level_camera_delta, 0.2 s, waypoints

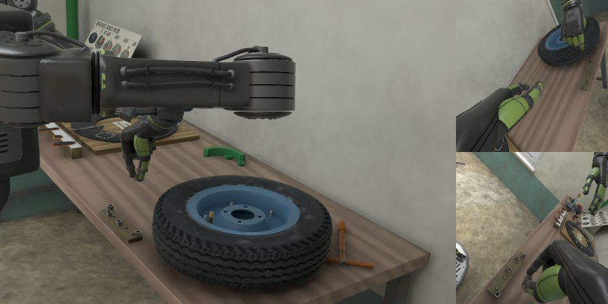R -160 462 1097, 0 100 1, -71 -1 70, 2, tips 15 34 125, 16 57 126, 7 44 65, -10 41 58, -22 41 52. L -368 356 1355, 0 100 -2, -100 0 1, 32, tips 68 -88 86, 32 -130 110, 5 -139 115, -21 -130 111, -46 -110 96. Base. Camera 607, 2 34 94, 100 -7 0

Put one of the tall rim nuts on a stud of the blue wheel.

R533488482500492500498t501508498i501492498m500500500r500500500l500500500 L500499500500500500501t500501500i500499499m500500501l500499499
